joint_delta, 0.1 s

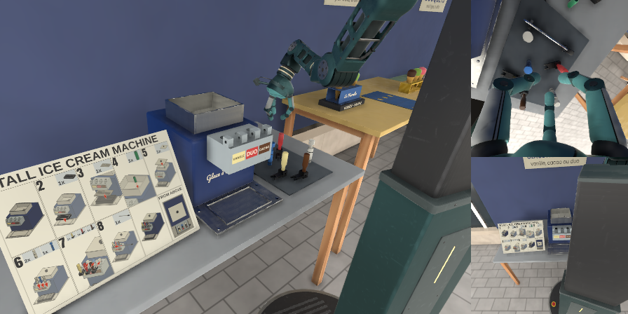R joints 10 27 71 33 -106 65, 547 -30 931, 19 -8 -98, 31 -94 14, 36, tips 0 -26 153, 23 13 152, -23 13 153. Torso joints 812. Base. Camera -376 545 1312, 80 -36 -47, -38 -92 5

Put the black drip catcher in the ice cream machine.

R500500500500500500501t500500500i500500501m500500500 B559501512
